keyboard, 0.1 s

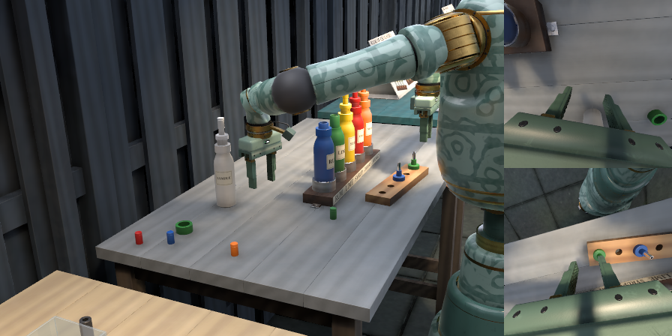R 480 477 1612, -1 100 -1, -49 -1 -87, 37. L 1 510 1397, 0 100 1, -70 1 -71, 58. Base. Camera 593, -2 32 95, 100 5 0

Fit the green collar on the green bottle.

L> f1 s1 B 1 23 0.0
